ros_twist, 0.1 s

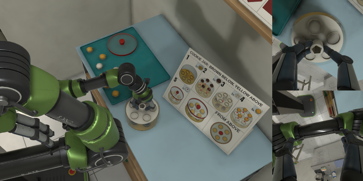R 276 -197 1496, 0 0 -100, 100 0 0, 126, tips 0 -75 146, 12 74 147, -12 74 147. L 617 166 908, -1 0 -100, 84 -54 -1, 25, tips 0 21 145, 12 -21 146, -12 -21 146. Base. Camera 501 -460 2037, 8 54 -84, 99 -17 -2

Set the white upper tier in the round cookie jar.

right_twist: {linear: {x: 0.000, y: 0.000, z: 0.000}, angular: {x: 0.00, y: 0.00, z: 0.00}}
right_gripper: {position: 0.126}
right_thumb: {thumb_x: 0.000, thumb_y: 0.000, thumb_z: 0.000}
right_index: {index_x: 0.000, index_y: 0.000, index_z: 0.000}
right_middle: {middle_x: 0.000, middle_y: 0.000, middle_z: 0.000}
left_twist: {linear: {x: -0.003, y: 0.002, z: -0.044}, angular: {x: 0.00, y: 0.00, z: 0.00}}
left_gripper: {position: 0.010}
left_thumb: {thumb_x: 0.000, thumb_y: 0.000, thumb_z: 0.000}
left_index: {index_x: 0.000, index_y: 0.000, index_z: 0.000}
left_middle: {middle_x: 0.000, middle_y: 0.000, middle_z: 0.000}
cmd_vel: {linear: {x: 0.000, y: 0.000}, angular: {z: 0.00}}
